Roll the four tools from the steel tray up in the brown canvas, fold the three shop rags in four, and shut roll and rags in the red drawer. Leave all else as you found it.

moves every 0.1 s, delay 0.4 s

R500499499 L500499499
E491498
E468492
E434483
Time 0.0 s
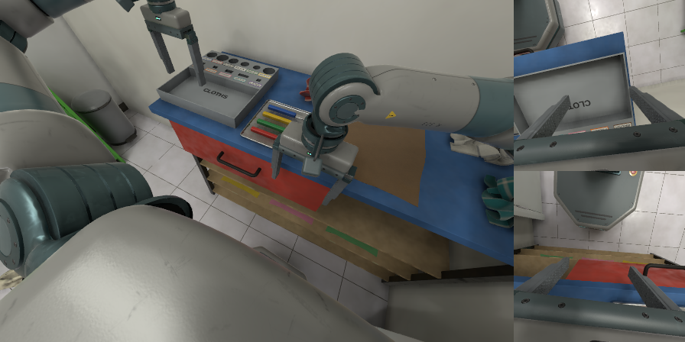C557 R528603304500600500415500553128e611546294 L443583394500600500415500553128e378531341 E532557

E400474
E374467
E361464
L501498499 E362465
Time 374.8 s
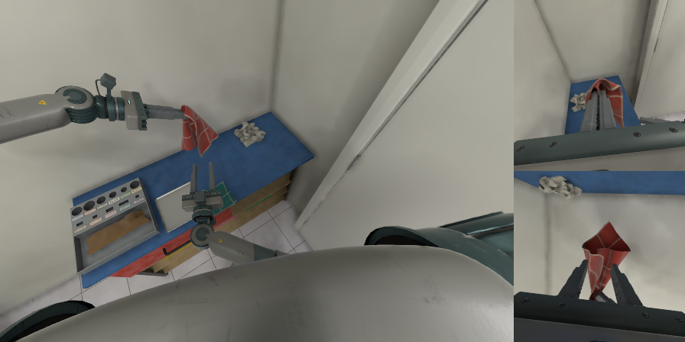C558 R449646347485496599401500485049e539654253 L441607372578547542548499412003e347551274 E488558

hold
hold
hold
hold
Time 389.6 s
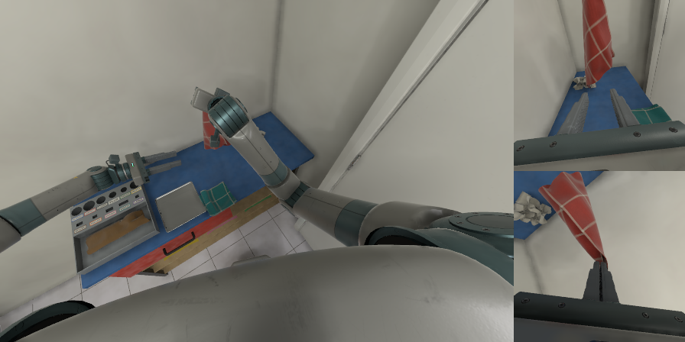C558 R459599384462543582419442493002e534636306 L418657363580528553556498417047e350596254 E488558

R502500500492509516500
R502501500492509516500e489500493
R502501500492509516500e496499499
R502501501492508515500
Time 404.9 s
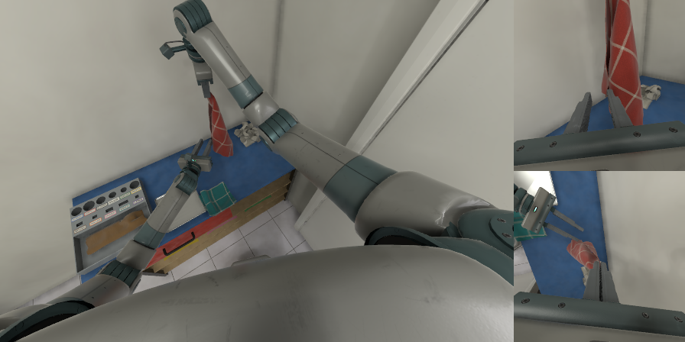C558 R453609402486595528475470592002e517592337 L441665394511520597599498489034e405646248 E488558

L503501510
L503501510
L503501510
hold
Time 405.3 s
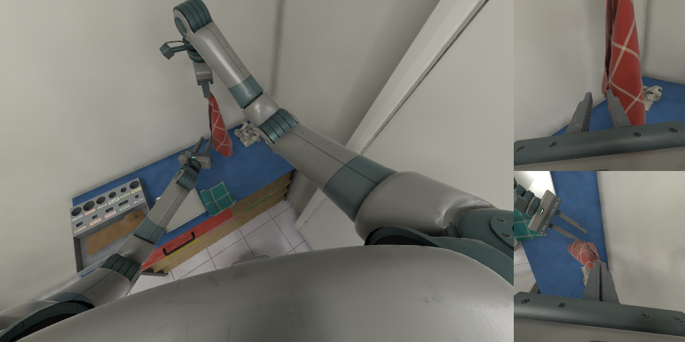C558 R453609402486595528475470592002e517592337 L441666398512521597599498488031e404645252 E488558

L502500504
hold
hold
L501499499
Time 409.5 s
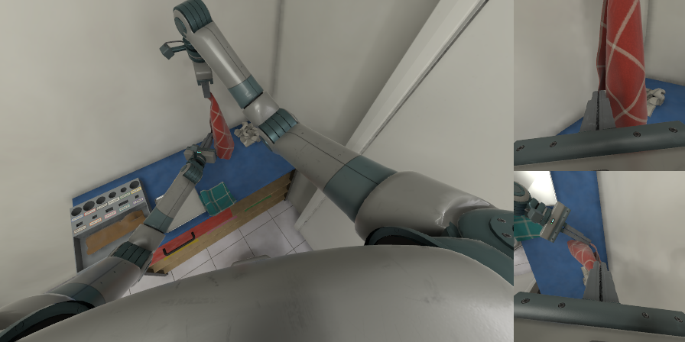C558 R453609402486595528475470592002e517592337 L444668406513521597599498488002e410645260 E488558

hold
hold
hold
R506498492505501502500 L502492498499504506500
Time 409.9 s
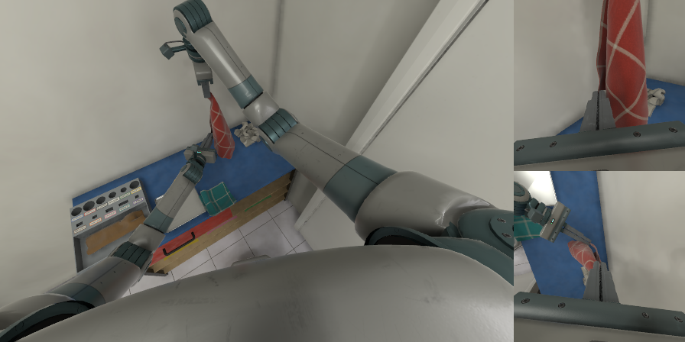C558 R453609402486595528475470592002e517592337 L444668406513521597599498488002e410645260 E488558

R511497485510501505500 L502485497499508511500
R515497479514502508500 L501479496498511515500e449470519
R517497475516501509500 L501478495498513516500
R518496475517502509500 L501478494497513517500
R518496474517502509500 L500479494497513518500
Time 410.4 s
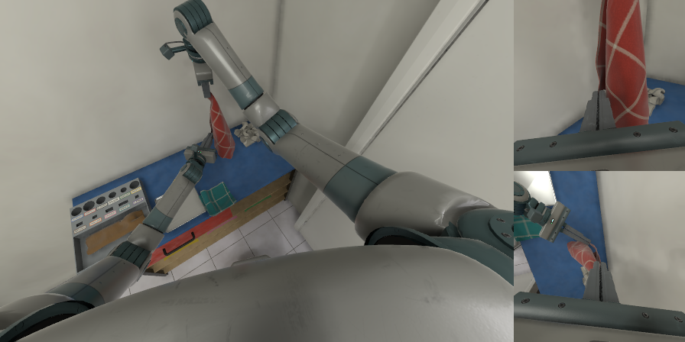C558 R454609401485594530476467591002e517593337 L445667406513521597599500486002e409644260 E488558

R518496474517502509500 L500479494497513518500
R518496474517502509500 L500479494497513518500
R518496474517501509500e532537477 L500479494497513518500
R518496474516501509500e532535477 L500479494497513518500
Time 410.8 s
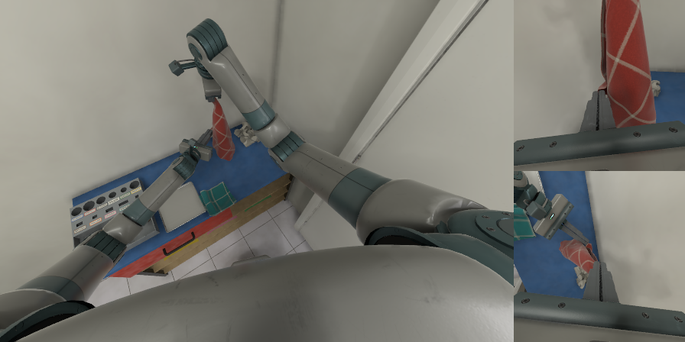C558 R459608394478586546481450584002e525607332 L445661405521526594595517474002e394635265 E488558

R517499473514501509500e532533475 L501480493498513516500
R515504471512500509500e530533472 L503481492499514515500
R514507469511499508500e530532469 L505482491499514514500
R514509469510499508500e530531467 L506482491500514514500
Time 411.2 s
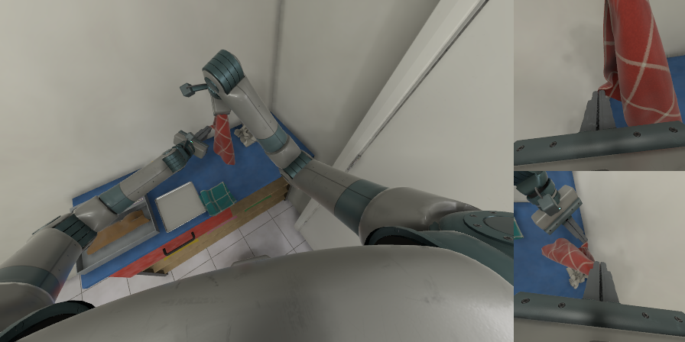C558 R463608388472575560487436575002e534620324 L445655403527532591587531463002e379620273 E488558

R513509469510499508500e531530466 L506483491500514514500e482446523
R513510469509499508500 L506483491500514513500e484442525
R513510469509499508500 L505483491500514513500e487438526
R513510469509499508500 L504483491500514513500e490437525
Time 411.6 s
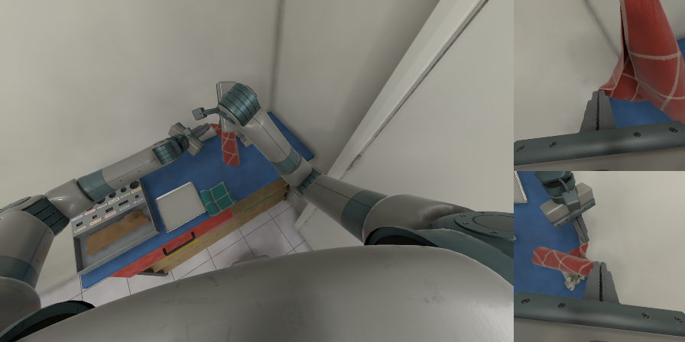C558 R468609378465562570495424564002e544630316 L446649401535539585573546449002e370606279 E488558

R513510469510499508500 L505483490500514514500e494437524
R513510468510498508500 L505483490500514514500e498440523
R514509468510498507500 L505483490500514514500e501440522
R513510468509498508500 L505484491500514514500e505438523
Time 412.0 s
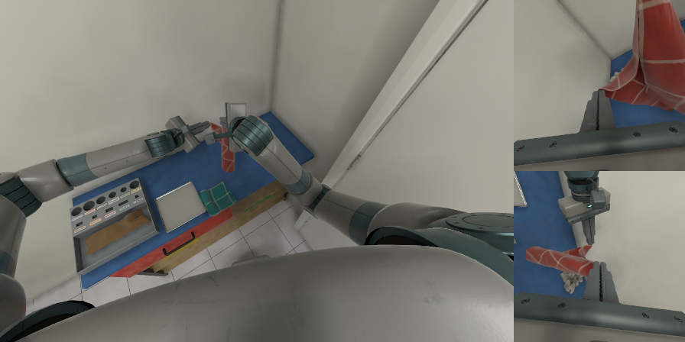C558 R472612369459551575501418557002e553639305 L447644399541544580558555440002e364590285 E488558

R512514468508499507500 L505487490501514514500
R510520469506499507500 L505490489501515514500
R508524469505499507500e536509448 L506493488501516514500
R507526470505498506500 L506494488502517514500
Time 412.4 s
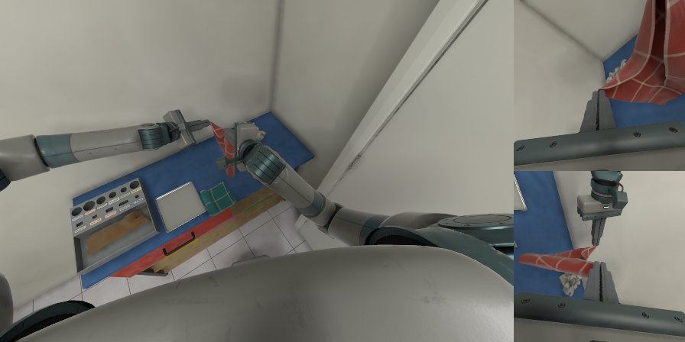C558 R476615360454540579507412548002e564647292 L448639396546550574540563433002e362572292 E488558

R507527470505498506500 L507495488502517514500
R507528470505498506500 L507495488502517513500
R508528470504498507500 L507495488502516513500
R507526471504498506500 L506495488502516513500
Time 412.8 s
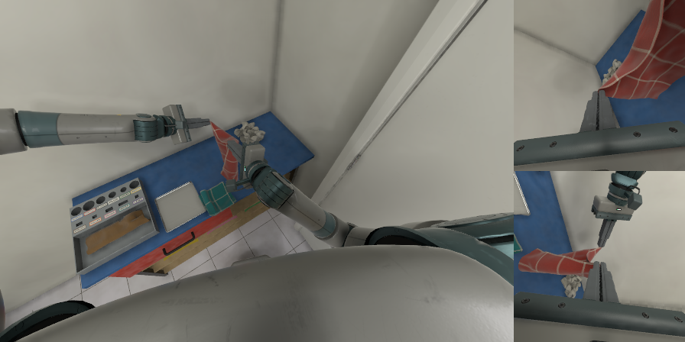C558 R478621351451531581513410542002e575651277 L450636393549556567519568429002e364555297 E488558

R505519478e515499458 L504496491501512510500
Re507499474 L503497494
hold
R501501498500500501500
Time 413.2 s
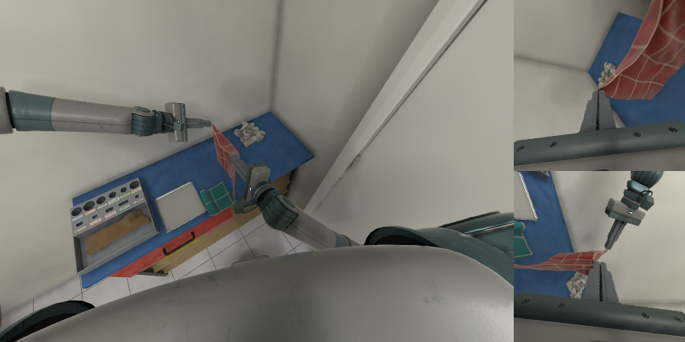C558 R480630342447524582518409538002e585652260 L452635390552561559497571430002e367544301 E488558

hold
hold
hold
hold
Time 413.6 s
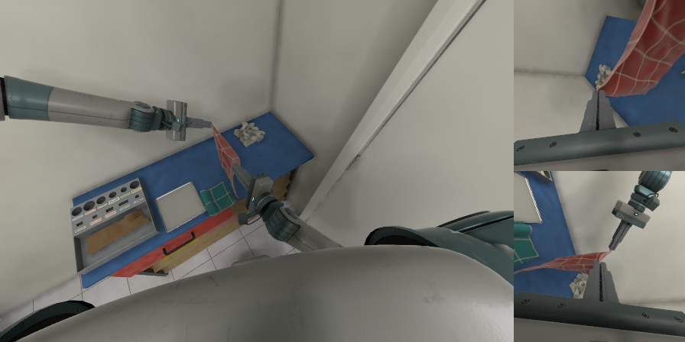C558 R481634338446521581520409537002e589652249 L452634388553564555486571431002e371537303 E488558

hold
hold
R500499499
hold
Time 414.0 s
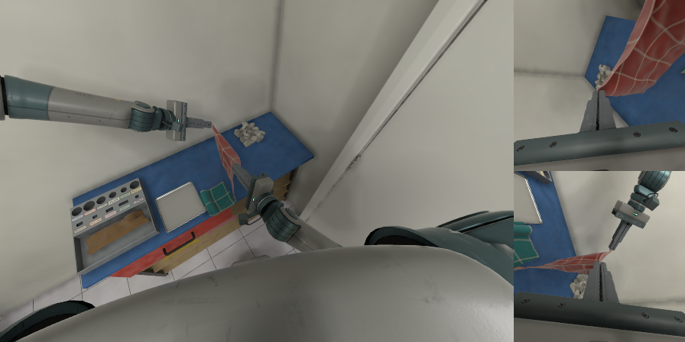C558 R481634338446521581520409537002e589652249 L452634388553564555486571431002e371537303 E488558

hold
hold
hold
hold
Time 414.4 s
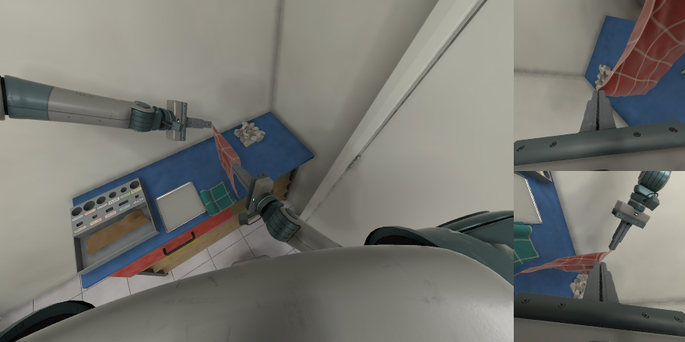C558 R481635338446521581520409537002e589652249 L452634388553564555486571431002e371537303 E488558

hold
hold
hold
hold
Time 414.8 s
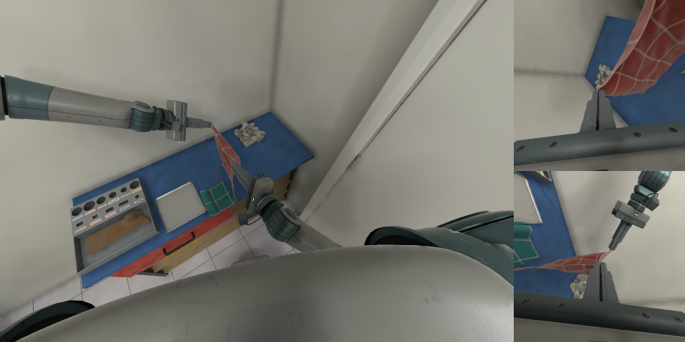C558 R481634338446521581520409537002e589652249 L452634388553564555486571431002e371537303 E488558

hold
hold
hold
hold
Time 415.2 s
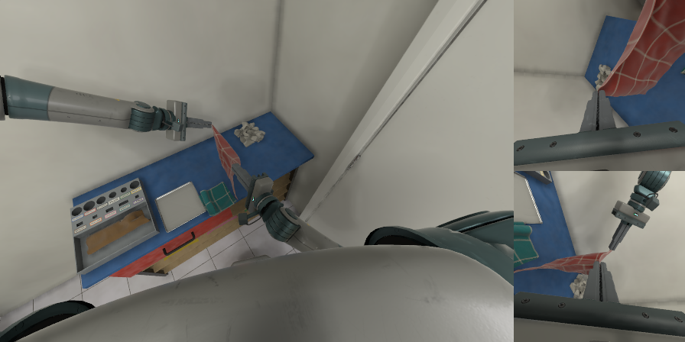C558 R481634338446521581520409537002e589652249 L452634388553564555486571431002e371537303 E488558

hold
hold
hold
hold
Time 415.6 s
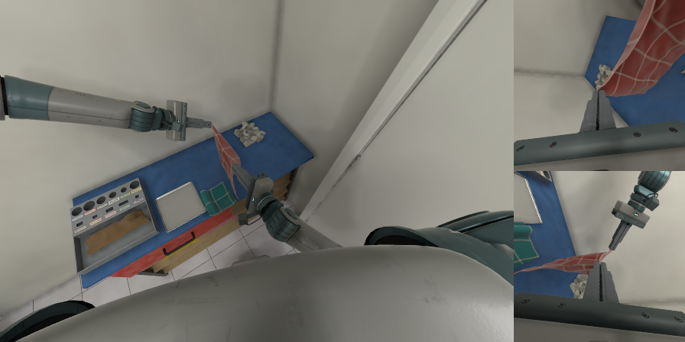C558 R481634338446521581520409537002e589652249 L452634388553564555486571431002e371537303 E488558

R503507501 L502506502500499500500
R505514503499501499500 L503514505500498500500
R506520504498501498500e503500494 L505520507500497500500
R507522505e499501489 L506522508501496500500e509522509
R509520505498501499500e500500487 L508520508e510520510
R512517505499502499500 L511517507e511517510
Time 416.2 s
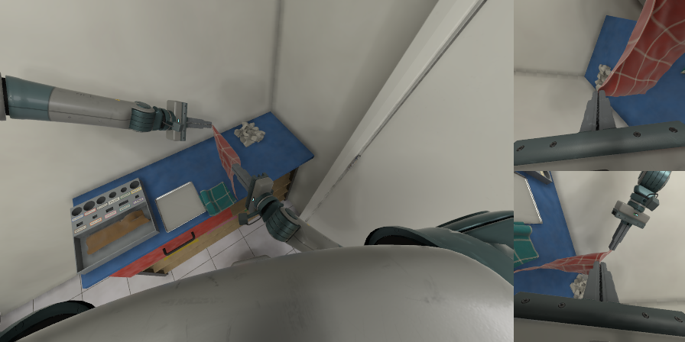C558 R481635338446521581520409537002e589652249 L453635389553565555486571431002e371537303 E488558

R514514506499503500500e501499487 L513513507e513515511
R515513506500503500500e500499485 L514512506e513514511
R515512507500504500500e497501484 L514512507e513514510
R515512507e497500483 L515512507e514514510
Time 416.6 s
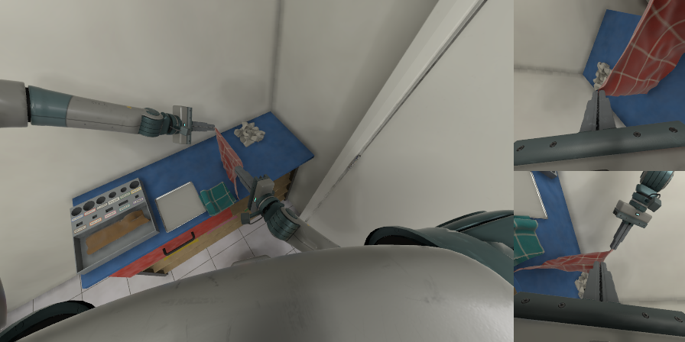C558 R483642340447524581519410539002e590652245 L454642391551564557489571431002e373543306 E488558

R516512507501503499500e499499487 L516512507500499500500e515514511
R517513508501503498500 L516512508500498500500e516515511
R517513508502503497500 L517512508
R518512508502503497500 L517513508500497501500
